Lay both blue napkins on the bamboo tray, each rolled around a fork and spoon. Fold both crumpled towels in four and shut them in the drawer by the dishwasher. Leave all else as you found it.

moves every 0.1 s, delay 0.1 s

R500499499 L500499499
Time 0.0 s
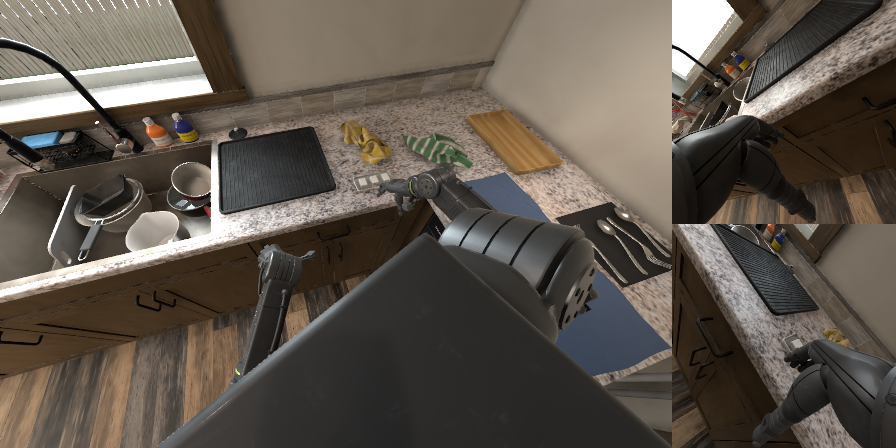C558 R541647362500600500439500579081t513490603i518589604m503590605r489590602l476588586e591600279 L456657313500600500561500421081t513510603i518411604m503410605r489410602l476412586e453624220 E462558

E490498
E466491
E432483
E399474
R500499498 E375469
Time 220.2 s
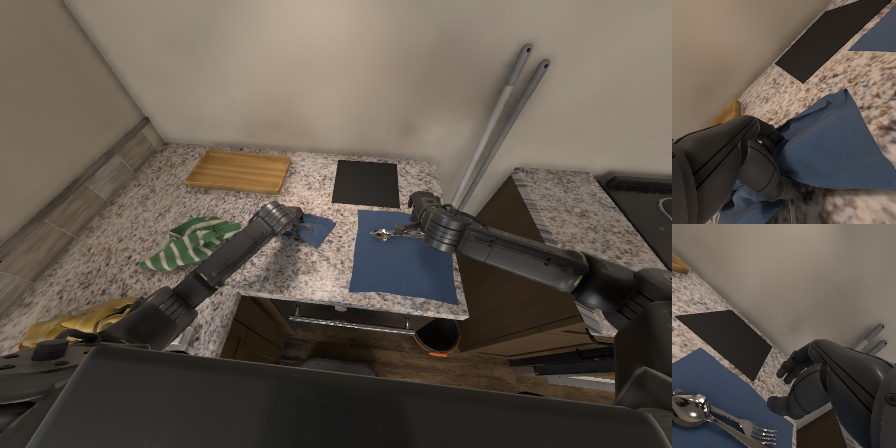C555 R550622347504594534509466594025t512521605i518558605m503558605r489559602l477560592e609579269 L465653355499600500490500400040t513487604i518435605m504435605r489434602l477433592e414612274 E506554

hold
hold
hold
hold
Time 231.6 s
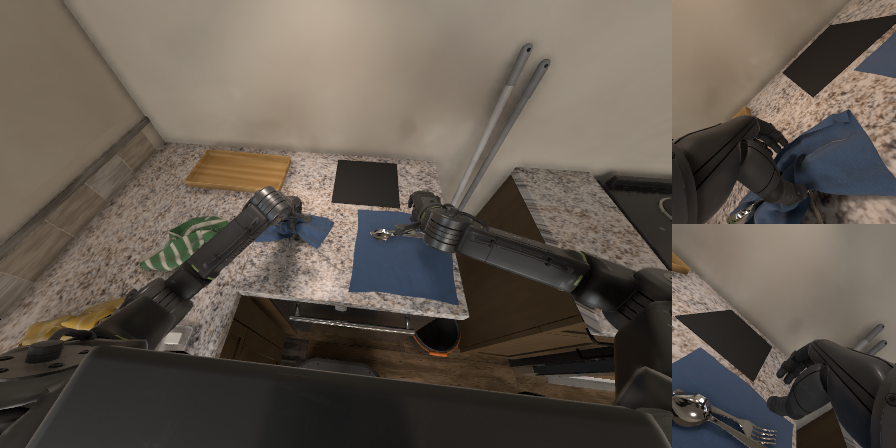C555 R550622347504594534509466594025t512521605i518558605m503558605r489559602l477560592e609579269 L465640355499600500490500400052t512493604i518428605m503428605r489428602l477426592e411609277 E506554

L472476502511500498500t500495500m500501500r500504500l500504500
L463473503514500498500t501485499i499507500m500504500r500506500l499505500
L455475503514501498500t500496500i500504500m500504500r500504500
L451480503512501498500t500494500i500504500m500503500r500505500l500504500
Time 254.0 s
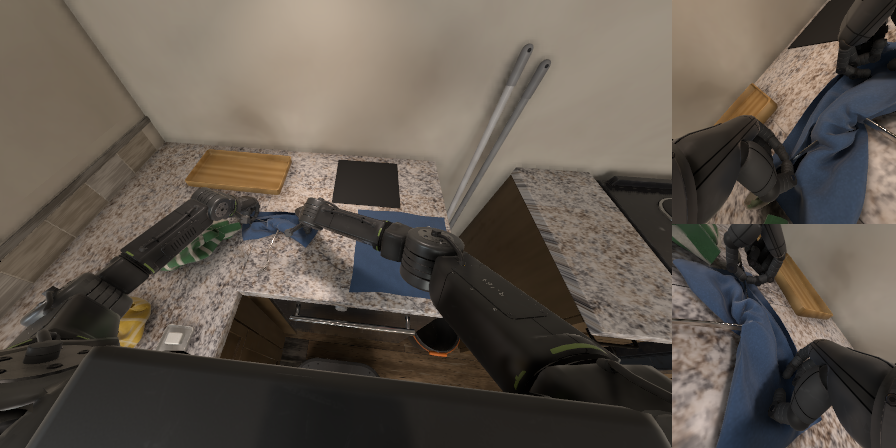C555 R470657358500600500456500590007t515525590i515554591m505536562r492534555l482533550e539590295 L428652364500600500470500405000t515469592i516457591m505462554r492465549l482465544e393596274 E506554

Ri499500501 L494498503500502500500
L495499503500502500500
L495499503500502500500
L494499502500502500500
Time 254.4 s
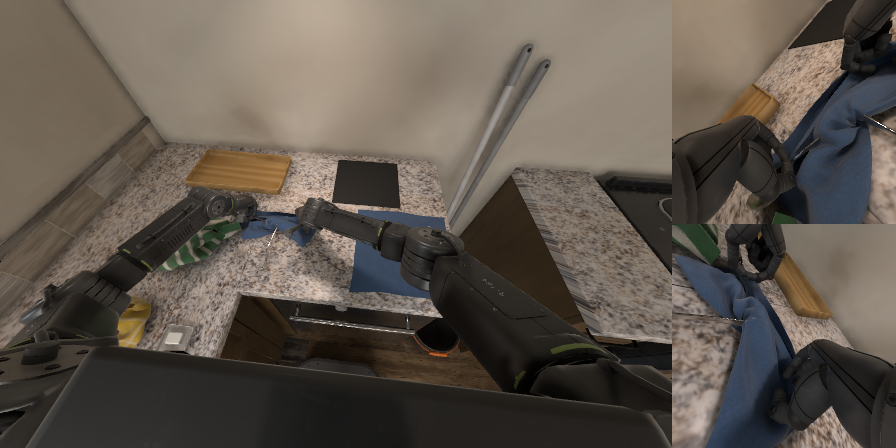C555 R470657358500600500456500590007t515525590i515553592m505536562r492534555l482533550e539590295 L426652366500600500468500405000t515469592i516457591m505462554r492465549l482465544e392595274 E506554

R502501498 L494498502
L495498501
L496498501500501501500
L497499501
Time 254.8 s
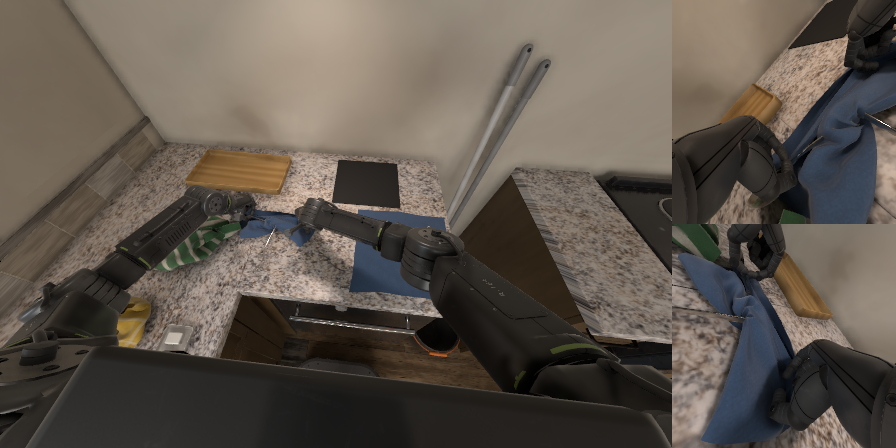C555 R470657358500600500456500590007t515525590i515554592m505536562r492534555l482533550e539590295 L424651366500600500467500406000t515468592i516457591m505462554r492465549l482465544e392594275 E506554

Rt499500500
R502500499
hold
R502501499
Rt501500500
hold
R502500499 Lt500495497i501504498m500500501l500500501
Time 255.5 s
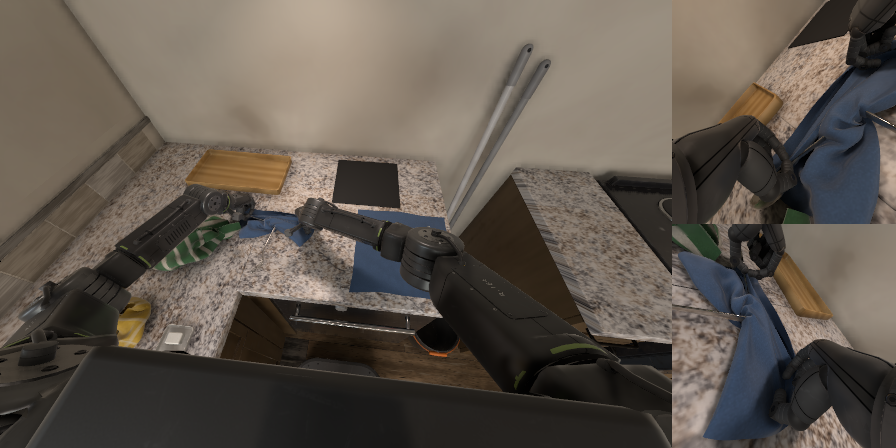C555 R470657358500600500456500590007t515525590i515553592m505536562r492534555l482533550e539590295 L423651367500600500466500406000t515468591i516457591m505462554r492465549l482465544e392594276 E506554

L501499498t500497498i500500499m500502503r500500502l501501503
L502499498t499502499i499494500m500502507r500501505l500501503
R502501499 Lt499505499i498491500r500500504l500501505
Ri500501500 L503499498t500504500i499493501m500501503r500500503
R502500498 L504499498t500507500i499493500m500500502l501501502
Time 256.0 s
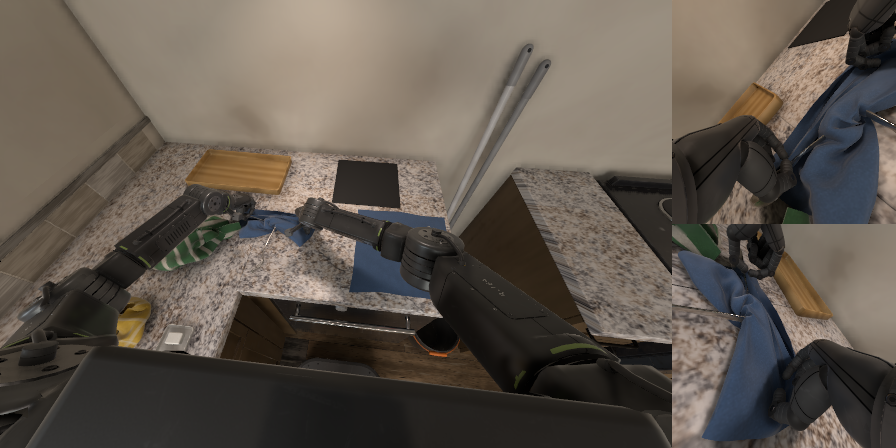C555 R470657358500600500456500590007t515525590i515553592m505536562r492534555l482533550e539590295 L423651367499600500466500406000t515469590i516453591m505464560r492466552l482466547e392594275 E506554

Lr500500502l500500501
Ll500500501
R501501499t499500501i499500501 Lt500501500m500499501l500500501
Lr500501501
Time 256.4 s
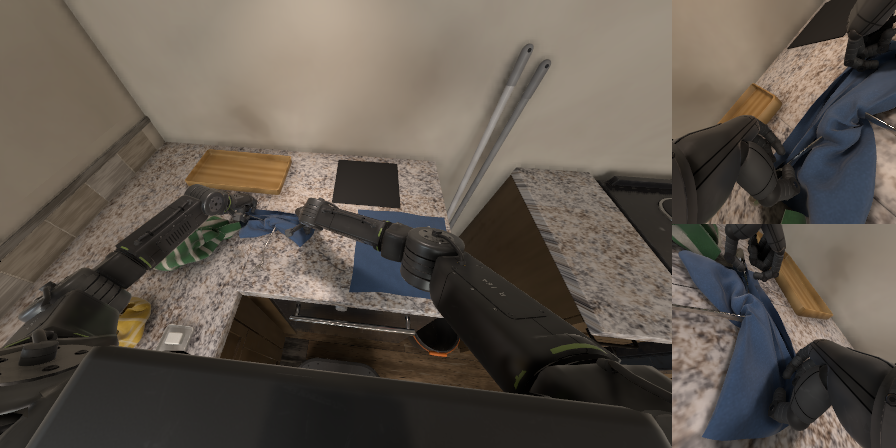C555 R470657358500600500456500590007t515525590i515553591m505536562r492534555l482533550e539590295 L424651367500600500466500406008t515476590i515446591m505464561r492465555l482467550e392594275 E506554

Lt500502500i500498500
L501498499
L501494499t500503500i500497500
L500489499
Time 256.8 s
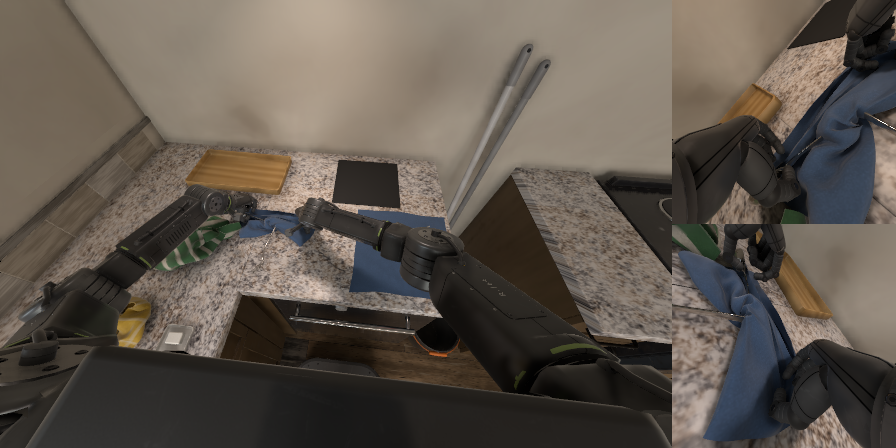C555 R470657358500600500456500590006t514526590i515553591m505536562r492534555l482533550e539590295 L424651367500600500466500406010t514477590i515444591m506464562r492466555l482467550e392594276 E506554

Ri499501501 L500484499t499502500i499498500
R501500498 L500483500t500502500
L499485500t500502500i500498500
R502501498 L498489501i500498500
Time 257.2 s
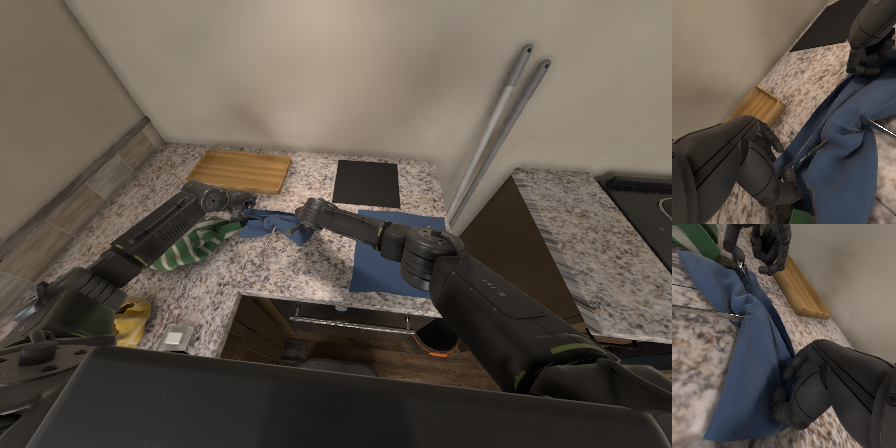C555 R470657358500600500456500590006t514526590i515553592m505536562r492534555l482533550e539590295 L424647367500600500466500406014t514479590i514442591m505464562r492466556l482467550e391593275 E506554

L497492501t500502500i500498500
L495495501
R501501499 L493496502t499502500i499498500
Rt500498500 L490497503
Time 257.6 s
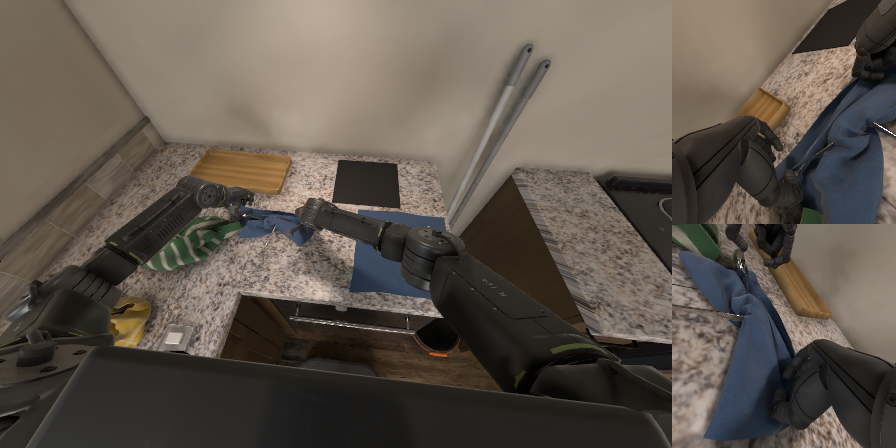C555 R470657358500600500456500590006t514526591i515553592m505536562r492534555l482533550e540591295 L423644367500600500466500406017t514481590i514440591m505464562r492466556l482467550e390591275 E506554

L488497503t500502500i500498500
L486497504
L485498504t500502500i500499500
L485498504
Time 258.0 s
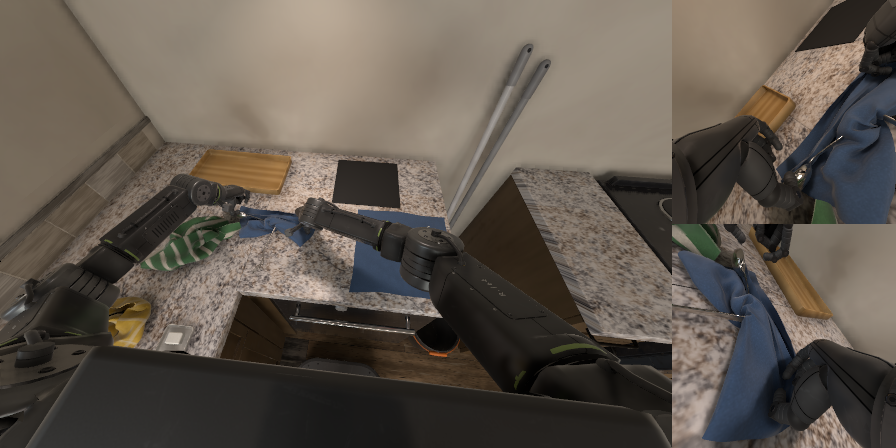C555 R470657358500600500456500590007t514525590i515553591m505536562r492534555l482533550e539590295 L419644368500600500466500406020t514483590i514438591m505464562r492466556l482467550e390590276 E506554

Ri499502501 L487498503i500499500
Rt501500501 L490498503
L493499502
hold
